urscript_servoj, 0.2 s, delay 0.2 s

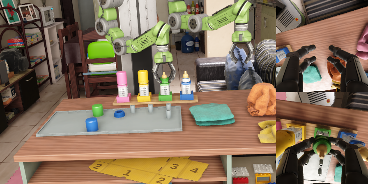R joints -27 -21 61 75 115 153 66, 409 -33 115, 1 0 -100, 24 97 0, 33, tips 19 -25 146, 18 24 145, -18 24 145, -18 -23 145. L joints 16 3 73 36 60 -148 -85, 538 331 189, 0 0 -100, 62 79 0, 34, tips 18 25 146, 18 -25 146, -18 -24 146, -18 24 146. Torso joints 726. Base. Camera 2003 -631 594, -92 26 -30, 30 95 -8
servoj([-0.4664, -0.3718, 1.0644, 1.3152, 2.0125, 2.6715, 1.1545]) # right
rq_move(188) # right
set_thumb([0.019, -0.025, 0.146]) # right
set_index([0.018, 0.024, 0.145]) # right
set_middle([-0.018, 0.024, 0.145]) # right
set_ring([-0.018, -0.023, 0.145]) # right
servoj([0.2812, 0.0584, 1.2678, 0.6332, 1.0412, -2.5746, -1.4760]) # left
rq_move(186) # left
set_thumb([0.018, 0.025, 0.146]) # left
set_index([0.018, -0.025, 0.146]) # left
set_middle([-0.018, -0.024, 0.146]) # left
set_ring([-0.018, 0.024, 0.146]) # left
set_torso([0.726])
set_base([0.000, 0.000, 0.0000])

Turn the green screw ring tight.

servoj([-0.4628, -0.3824, 1.0826, 1.3001, 2.0343, 2.6521, 1.0541]) # right
rq_move(217) # right
set_thumb([0.019, -0.007, 0.139]) # right
set_index([0.018, -0.001, 0.136]) # right
set_middle([-0.018, 0.001, 0.137]) # right
set_ring([-0.018, 0.000, 0.137]) # right
servoj([0.2814, 0.0573, 1.2701, 0.6327, 1.0425, -2.5759, -1.4751]) # left
set_index([0.018, -0.026, 0.146]) # left
set_middle([-0.018, -0.025, 0.146]) # left
set_base([0.000, 0.000, 0.0002])
